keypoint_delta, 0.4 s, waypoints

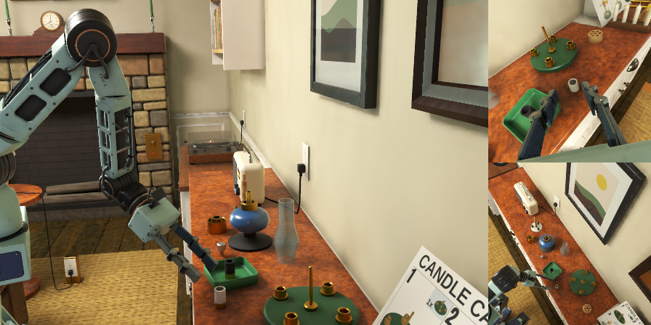R -110 462 928, 70 59 -41, -50 -1 -87, 51. Camera 542, -1 24 97, 100 3 0

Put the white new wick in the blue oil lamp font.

R537533472498500491493500495
